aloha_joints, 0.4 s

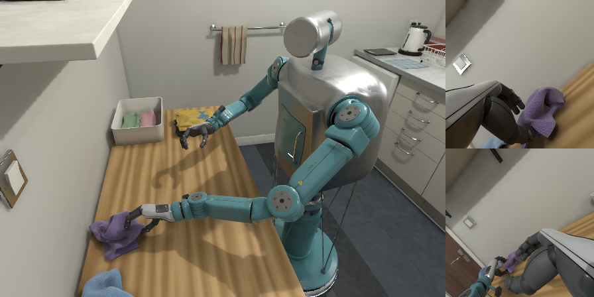R joints 22 44 -37 121 12 -20 115, 499 -81 181, 25 95 -18, 97 -26 0, 44, tips 15 17 124, 21 76 126, 4 77 125. L joints 56 19 -66 59 -43 -35 103, 737 163 49, 70 0 -72, -72 0 -70, 37, tips 15 -19 125, 21 -72 125, 4 -71 125. Torso joints 276. Base. Camera 604 815 772, -20 -80 -56, -97 24 0
[0.977, 0.335, -1.152, 1.023, -0.758, -0.617, 1.793, 0.39, 0.015, -0.019, 0.125, 0.021, -0.072, 0.125, 0.004, -0.071, 0.125, 0.378, 0.762, -0.654, 2.113, 0.207, -0.355, 2.000, 0.46, 0.015, 0.017, 0.124, 0.021, 0.076, 0.126, 0.004, 0.077, 0.125, 0.276, 0.000, 0.000, 0.000]

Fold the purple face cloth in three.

[0.984, 0.360, -1.185, 1.076, -0.718, -0.655, 1.779, 0.24, 0.015, -0.027, 0.125, 0.021, -0.064, 0.125, 0.004, -0.063, 0.125, 0.377, 0.761, -0.655, 2.111, 0.207, -0.354, 2.000, 0.46, 0.015, 0.017, 0.124, 0.021, 0.076, 0.125, 0.004, 0.076, 0.125, 0.277, 0.000, 0.000, 0.000]
